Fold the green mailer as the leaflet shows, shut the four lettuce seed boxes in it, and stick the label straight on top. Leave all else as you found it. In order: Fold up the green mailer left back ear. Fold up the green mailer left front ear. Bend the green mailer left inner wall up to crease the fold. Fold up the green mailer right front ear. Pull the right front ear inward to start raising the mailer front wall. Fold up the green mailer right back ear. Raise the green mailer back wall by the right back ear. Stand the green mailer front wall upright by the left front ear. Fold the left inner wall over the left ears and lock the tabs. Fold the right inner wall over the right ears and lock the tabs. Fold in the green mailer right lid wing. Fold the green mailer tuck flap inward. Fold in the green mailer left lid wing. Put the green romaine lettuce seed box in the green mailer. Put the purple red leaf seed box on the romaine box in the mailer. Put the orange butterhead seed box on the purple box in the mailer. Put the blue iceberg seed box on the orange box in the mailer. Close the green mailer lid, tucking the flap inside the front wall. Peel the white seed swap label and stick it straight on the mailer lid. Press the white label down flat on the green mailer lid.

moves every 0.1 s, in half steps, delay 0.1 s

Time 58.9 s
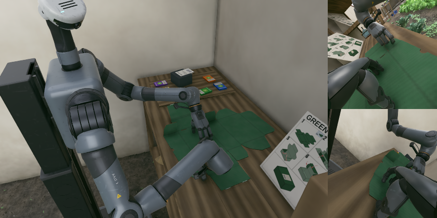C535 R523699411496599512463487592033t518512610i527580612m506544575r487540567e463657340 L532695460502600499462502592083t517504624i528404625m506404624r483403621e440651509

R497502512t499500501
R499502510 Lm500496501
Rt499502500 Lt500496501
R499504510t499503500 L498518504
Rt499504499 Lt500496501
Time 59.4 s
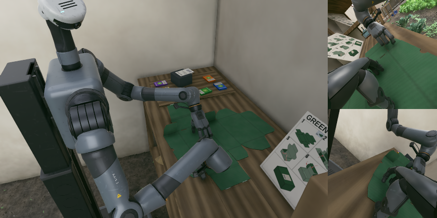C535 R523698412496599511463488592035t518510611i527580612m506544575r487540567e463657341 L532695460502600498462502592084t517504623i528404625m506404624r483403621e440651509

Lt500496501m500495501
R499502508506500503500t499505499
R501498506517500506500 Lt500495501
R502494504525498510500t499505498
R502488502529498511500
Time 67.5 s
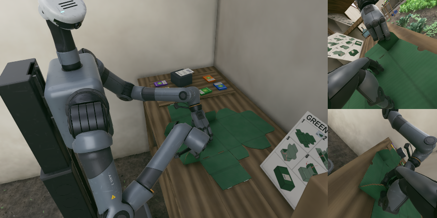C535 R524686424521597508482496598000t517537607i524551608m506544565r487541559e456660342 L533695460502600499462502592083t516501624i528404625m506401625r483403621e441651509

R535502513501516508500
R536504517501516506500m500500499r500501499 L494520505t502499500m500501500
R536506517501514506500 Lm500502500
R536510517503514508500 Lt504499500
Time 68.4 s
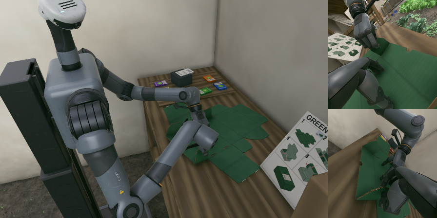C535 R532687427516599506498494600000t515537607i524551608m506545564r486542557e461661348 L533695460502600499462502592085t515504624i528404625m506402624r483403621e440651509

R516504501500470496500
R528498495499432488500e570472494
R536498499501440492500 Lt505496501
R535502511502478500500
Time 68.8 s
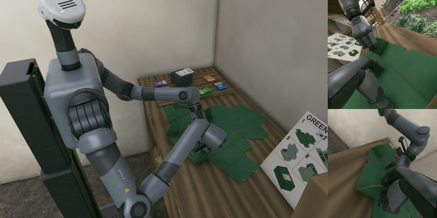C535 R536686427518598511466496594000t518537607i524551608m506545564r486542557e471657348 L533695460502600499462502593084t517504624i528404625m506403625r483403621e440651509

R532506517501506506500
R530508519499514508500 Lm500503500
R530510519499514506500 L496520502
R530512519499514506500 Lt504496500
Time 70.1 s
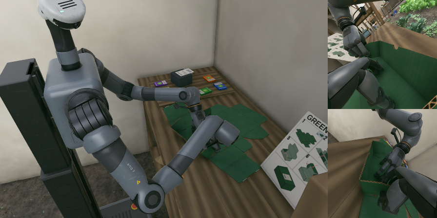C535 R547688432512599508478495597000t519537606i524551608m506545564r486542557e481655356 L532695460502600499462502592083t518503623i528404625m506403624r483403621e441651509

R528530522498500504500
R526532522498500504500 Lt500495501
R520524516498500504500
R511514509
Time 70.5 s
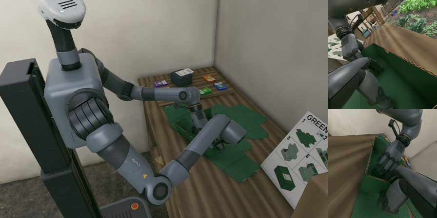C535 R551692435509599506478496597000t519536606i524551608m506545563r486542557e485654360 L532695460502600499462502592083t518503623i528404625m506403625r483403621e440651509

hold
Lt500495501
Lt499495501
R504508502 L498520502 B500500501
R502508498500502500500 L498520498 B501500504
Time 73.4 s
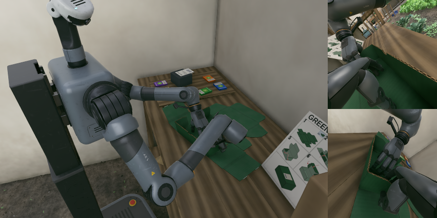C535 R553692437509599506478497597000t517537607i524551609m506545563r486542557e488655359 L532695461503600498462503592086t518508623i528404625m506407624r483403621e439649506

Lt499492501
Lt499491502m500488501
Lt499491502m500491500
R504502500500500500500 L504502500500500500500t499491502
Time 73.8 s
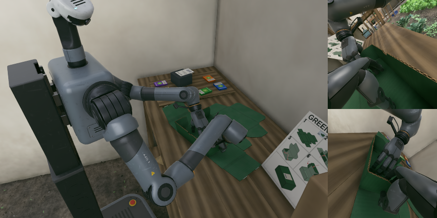C535 R553692436509599506478496597000t517537607i524551609m506545563r486542557e488655359 L532695461503600498462503592088t518506623i528404625m506400625r483403621e439649506

Re502506500 L504500500t499492501m500492499e500506502
R502502500e502514498 Lt500492501i500503501m500504500e502514502
Re506522499 Lt500487501i500507501m500509500e502520504
R498502502e508526499 L498502502t501479501i499511501m500511500e501526506
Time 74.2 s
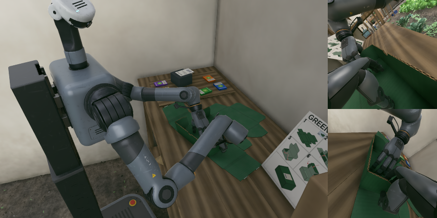C535 R553692436509599506478496598000t517537607i524551609m506545563r486542557e488658358 L533694460503600499462502592082t517501624i528407625m506398625r483403621e440651507

Re510530499 Lt500502500i500496500m500505500e501530508
Re510532499 Lt500508499e503532506
Re510530499 Lt501511498i501493499e502532504
R500504500e510528501 Lt501509498e503528506
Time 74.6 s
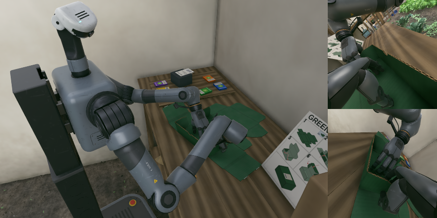C535 R553692436509599506478496598000t517537607i524551609m506545563r486542557e490665358 L533694460503600499462502592081t516501624i528404625m506403625r483403621e440658508

Re508522501 L500504504t501506499e503522506
Le502516502
hold
L500502500m500501500
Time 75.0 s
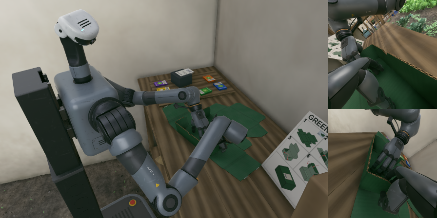C535 R553692436509599506478496598000t517537607i524551609m506545563r486542557e491668358 L533695461503600498462503592087t517507623i528404625m506402624r483403621e441661509

Lt500499500
R500506500 L500502500m500501500
Lt500498501
Rt502508496i499493496 Lt500497501
R496506500t501504498i500497498 L498508498500500502500
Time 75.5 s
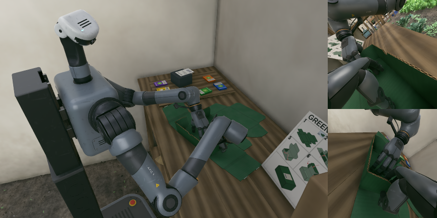C535 R553692436509599506478496598000t517537607i524551609m506545563r486542557e491668358 L533695461503600498462503592086t517506623i528404625m506403624r483403621e441661509

R494506501500500502500t500499500i500501500 L494516497500500504500t500496500e501496508
R492506501 L492518497500502504500e499496510
R496506500t500498500i500502500 Lt500495501
R517478508502496502500t500497500i500502500 Lt501494501
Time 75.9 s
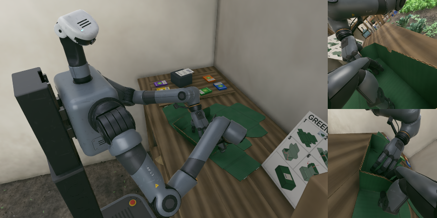C535 R552692436508599506478496598000t517536607i524553609m506545564r486542557e491668358 L532695460502600498462502593087t515507622i528404625m506403624r483403621e441660510

R544440518504492504500t500496500i500505500 L496518500500500504500t502493502
R573428511513482509500t500491500i501511500m500499505r500499505 Lm500501502
R594442497526468516500t500487501i501515500m500498507r500498506 Lt503492502
R600476501526474516500t500484502i502518500m500499507r500498507 Lt503492502
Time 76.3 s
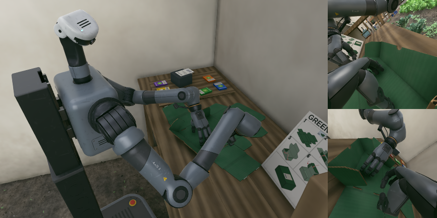C535 R566680438500599516466485593010t517527607i526564609m506543568r487541561e506661365 L532695460502600498462502592086t515506623i528404625m506402624r483403621e441660510

R600514517515494513500t500485505i501516503m500500506r500499505 Lt503492501
R585550530501512510500t500491503m500501504 Lt503491501
R568568538490520505500t500496501m500501503r500500502 Lt504491501
R545572532488520499500 Lt504490502
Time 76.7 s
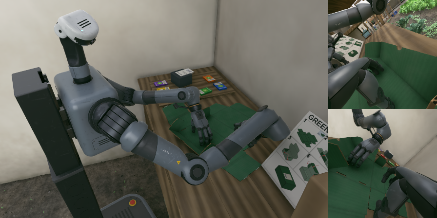C535 R584687443493598520471479593032t517513611i527579611m506544574r487540566e517652379 L532695460502600498462503593085t516505623i528404625m506403625r483403621e441660510

R524568520488512497500
R509558509490506497500
R503546506 Lm500502501
R500528504496502498500 Lt504490501
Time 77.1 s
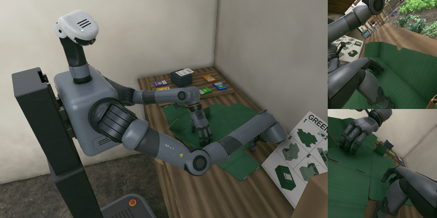C535 R587698446496599514476485596032t517513610i527580612m506544575r487540567e517652384 L532695461502600498462502593084t516504624i528404625m506403625r483403621e441660510

R500514502
hold
hold
R495512509t500499501
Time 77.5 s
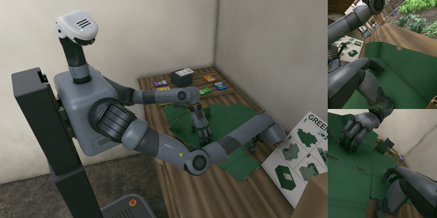C535 R587699446497599513476487596032t517513610i527580612m506544575r487540567e517652384 L532695460502600499462502593083t517503623i528404625m506403625r483403621e441660510

R488512517 Lm500502501
R486512519 Lm500502501
R488512519t501499501
R490512517t502500501
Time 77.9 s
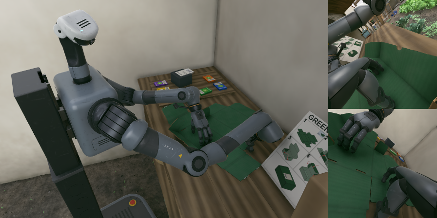C535 R585698448497599512476487596034t515511610i527580612m506544575r487540567e516653384 L532695460502600498462502593082t519503624i528404625m506404625r483403621e441660510

R491510513t503501501 L498520502t500492502
hold
Rt505503500 Lt498493501
L498520504
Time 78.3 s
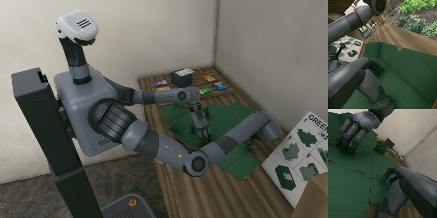C535 R585698449497599512475487596035t515510611i527580612m506544575r487540567e516653384 L532694460501600499462502593082t519502624i528404625m506404625r483403621e441660510

Rt506504499 Lt497493500
R495510509 L498518504t497495500i500503500m500503500r500504500
R495492507t506505499 L498502504t498493500i499508500m500509500r501509500
R496472502502504502500t505504499 L503478508500498502500t498488500i499512500m500512500r501513500
R487452491504512502500t503503499 L514444523500482500500t499489500i499511500m500512500r501513500
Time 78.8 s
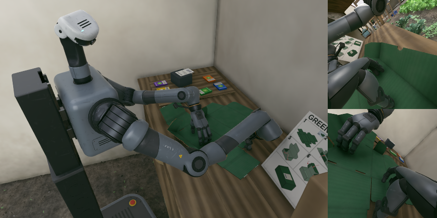C535 R585696450496599513476487596031t520514610i527580612m506544575r487540567e516654383 L532693461500600499461501592067t517496624i527412625m506412625r484412621e441660511

R470444479506520501500t499500500 L522418540500468498500t500490500i499511500m500512500r501512500
R461442473506522501500t497498500 L523418558502464496500t500490500i499510500m500505500r500505500
R466448475506522501500 L525430574505466491500t500492500i500505500m500505500r500505500
R481470488504514502500 L526454588509474487500t500498500i500503500m500503500
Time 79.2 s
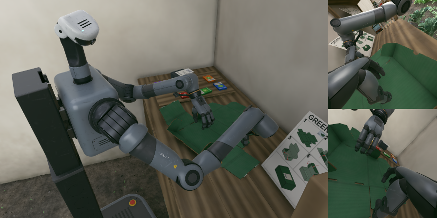C535 R578683446498598518491482598032t518513610i527580612m506544575r487540567e509660372 L537676473504600501440502580044t517483624i526424625m506422625r485422621e441656516

R494492499t499499500 L525474598512480483500t500498500m500503500
L524482602514482481500t500490498i499508499m500503499
L521490598514484481500t500499500i500501500m500501500
R498500500 L515522577511488485500t500501500
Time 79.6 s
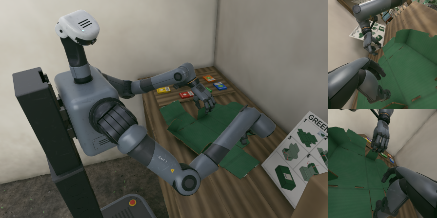C535 R577682445498598519493481598033t517513610i527580612m506544575r487540567e508661371 L543672495516598511430503571034t517478623i526429624m506426624r485425621e437654522

L511552551509492489500
L504544526
L501518508
hold
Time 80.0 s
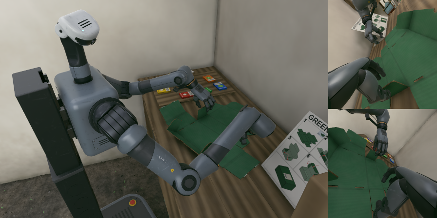C535 R577682445498598519493481598033t517513610i527580612m506544575r487540567e508661371 L544679502520597516427504569039t517481624i526426625m506426625r485425621e433657523

hold
hold
L500504500
L500518500
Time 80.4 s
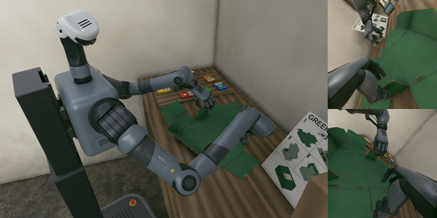C535 R577682445498598519493481598033t517513610i527580612m506544575r487540567e508661371 L544680502520597516427504569039t517481624i526426625m506426625r485425621e434657523

L500532500
L500540498
L500538500
L500524500
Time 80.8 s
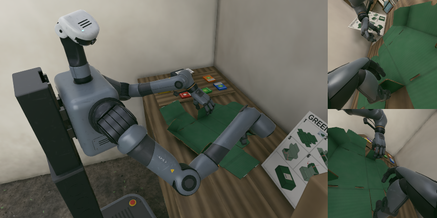C535 R577682445498598519493481598033t517513610i527580612m506544575r487540567e508661371 L544687502520597516427504569039t517481624i526426625m506426625r485425621e432659521

hold
hold
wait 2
L498500500
L496498500
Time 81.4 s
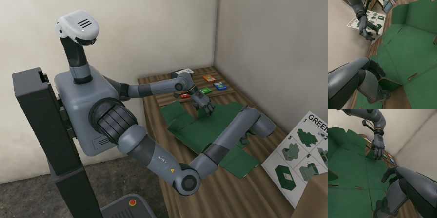C535 R577682445498598519493481598033t517513610i527580612m506544575r487540567e508661371 L544688502520597516427504569039t517481624i526426625m506426625r485425621e432659521

hold
L498498500
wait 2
Lt500498500i500503500m500502500r500502500
Lt500495500i499506500m500505500r500505500
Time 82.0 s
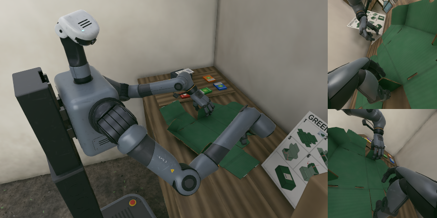C535 R577682445498598519493481598033t517513610i527580612m506544575r487540567e508661371 L544688502520597516427504569039t517481624i526426625m506426625r485425621e432659521

Lm500505500
Lt500496500i499506500m500505500r500505500
Lt500496500i499506500m500505500r500504500
Lt500496500i499506500m500505500r500504500
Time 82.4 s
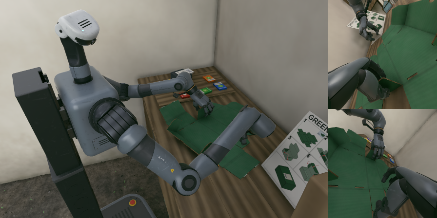C535 R577682445498598519493481598033t517513610i527580612m506544575r487540567e508661371 L544688502520597516427504569025t517475624i525435625m506433625r485432621e432659521

Lt500496500i499506500m500505500r500504500
Lt500496500i499506500m500505500r500504500
Lt500495500i499506500m500505500r500504500
Lt500495500i499507500m500505500r500504500
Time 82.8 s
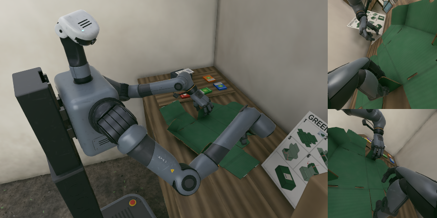C535 R577682445498598519493481598033t517513610i527580612m506544575r487540567e508661371 L544688502520597516427504569014t517471624i524442625m506439625r486436621e432659521

Lt500495500i499507500m500505500r500504500
Lt500494500m500505500r500504500
Lt500494500i500503499m500505500r500505500
Lt500498500i500502499m500503500r500505500
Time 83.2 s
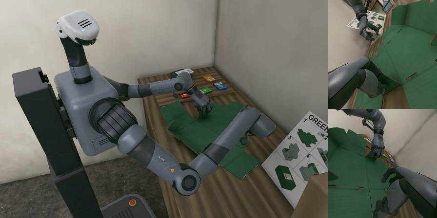C535 R577682445498598519493481598033t517513610i527580612m506544575r487540567e508661371 L544688502520597516427504569002t517466624i524449625m506445625r486441621e432659521

Lt500493497i500505498m500501499r500501500
Lt501485495i499509497m500502498r500502499
Lt502480493i499511496m500503498r500503499
Lt502482494m500504498
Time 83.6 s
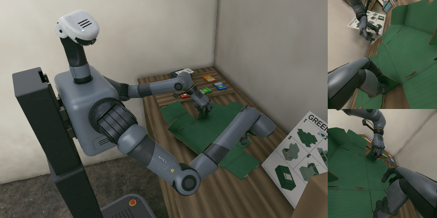C535 R577682445498598519493481598033t517513610i527580612m506544575r487540567e508661371 L544688502520597516427504569000t516464624i524451624m506446624r486442621e432659521

Lt503481493i499511495m500505498
hold
Lr500503499
hold
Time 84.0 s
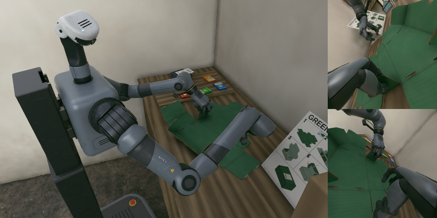C535 R577682445498598519493481598033t517513610i527580612m506544575r487540567e508661371 L544688502520597516427504569000t516464624i524451624m506447624r487443621e432659521

hold
hold
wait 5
L497500510500504500500
L492500523500510500500
